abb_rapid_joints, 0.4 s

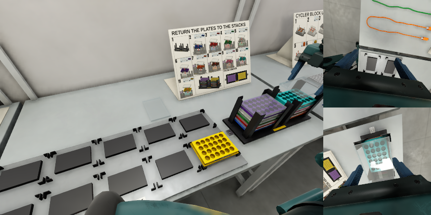R joints 80 84 -65 68 -96 103 -110, 374 -639 145, 0 0 -100, -100 -5 0, 85. L joints 103 98 -84 122 -82 108 -64, 290 436 164, -2 1 -100, 100 0 -2, 104. Torso joints 369. Base. Head -18 43. Camera 108 -25 444, 70 -23 -68, -31 -95 0
T_ROB_R: MoveAbsJ [79.9,84.2,-65.0,68.2,-96.3,103.4,-109.8], vmax, fine, tool0;
T_ROB_R: g_MoveTo 84.9;
T_ROB_L: MoveAbsJ [103.3,98.1,-84.5,122.3,-81.5,107.9,-64.4], vmax, fine, tool0;
T_ROB_L: g_MoveTo 103.8;
Set_torso [368.6];
Set_base [0.0,0.0,0.0];
Set_head [-18.0,42.9];

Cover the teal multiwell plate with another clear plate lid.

T_ROB_R: MoveAbsJ [76.1,85.2,-66.8,69.2,-94.1,98.3,-109.5], vmax, fine, tool0;
T_ROB_R: g_MoveTo 75.6;
